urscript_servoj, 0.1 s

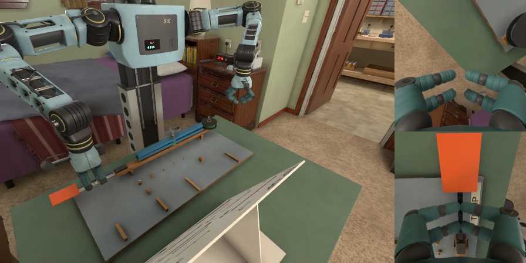R joints 50 85 -76 104 78 -65 -158, 385 -444 819, 2 -3 -100, -100 1 -2, 0, tips 19 -7 108, 19 8 108, -19 8 108, -19 -7 108. L joints 109 51 -126 117 -89 66 -70, 415 205 898, 0 1 -100, -66 -75 0, 13, tips 19 14 109, 19 -14 109, -19 -15 109, -19 15 109. Torso joints 709. Base. Camera 883 -505 1274, -60 59 -54, 68 73 3
servoj([0.8695, 1.4922, -1.3267, 1.8221, 1.3541, -1.1381, -2.7512]) # right
rq_move(255) # right
set_thumb([0.019, -0.007, 0.108]) # right
set_index([0.019, 0.008, 0.108]) # right
set_middle([-0.019, 0.008, 0.108]) # right
set_ring([-0.019, -0.007, 0.108]) # right
servoj([1.8947, 0.8945, -2.1977, 2.0337, -1.5514, 1.1566, -1.2227]) # left
rq_move(226) # left
set_thumb([0.019, 0.014, 0.109]) # left
set_index([0.019, -0.014, 0.109]) # left
set_middle([-0.019, -0.015, 0.109]) # left
set_ring([-0.019, 0.015, 0.109]) # left
set_torso([0.709])
set_base([0.000, 0.000, 0.0000])

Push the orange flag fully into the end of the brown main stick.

servoj([0.8683, 1.4900, -1.3275, 1.8266, 1.3492, -1.1385, -2.7438]) # right
set_thumb([0.019, -0.006, 0.108]) # right
set_index([0.019, 0.005, 0.106]) # right
set_middle([-0.019, 0.005, 0.106]) # right
set_ring([-0.019, -0.004, 0.105]) # right
set_base([0.000, 0.000, -0.0003])
